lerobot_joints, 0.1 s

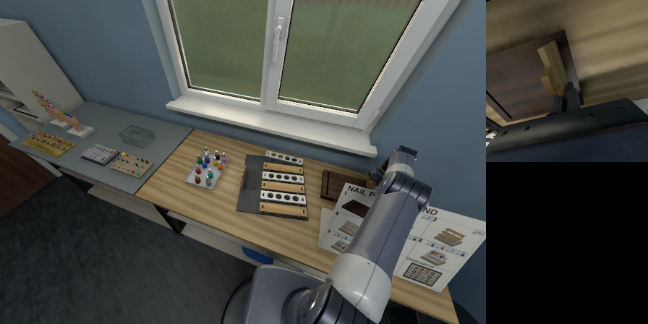R joints 24 86 17 -2 81 -22, 670 -274 73, -7 0 -100, -3 -100 1, 5. Torso joints 547. Base. Camera 15 178 810, 63 22 -75, 32 -95 0
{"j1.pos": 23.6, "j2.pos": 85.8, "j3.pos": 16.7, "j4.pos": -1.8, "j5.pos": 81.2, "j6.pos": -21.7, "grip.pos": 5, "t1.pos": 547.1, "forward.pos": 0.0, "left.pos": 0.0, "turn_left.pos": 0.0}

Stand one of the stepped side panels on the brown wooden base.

{"j1.pos": 23.5, "j2.pos": 87.6, "j3.pos": 15.8, "j4.pos": -1.8, "j5.pos": 80.3, "j6.pos": -21.7, "grip.pos": 0, "t1.pos": 546.6, "forward.pos": 0.0, "left.pos": 0.0, "turn_left.pos": 0.0}
